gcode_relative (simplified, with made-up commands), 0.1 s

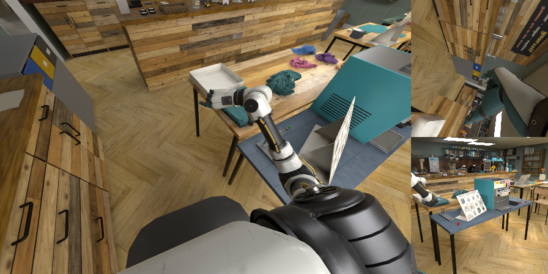R 553 -240 1045, 90 2 -44, -4 100 -4, 71, tips 15 -12 123, 15 106 124, 7 43 74, -10 40 66, -21 39 60. Base. Head -20 52. Camera 79 -29 1450, 56 -21 -80, -34 -94 1

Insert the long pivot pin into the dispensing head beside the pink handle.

G91 G1 X0.0 Y-0.5 Z-0.1
M100 (base) 10.3 0.9 -0.1
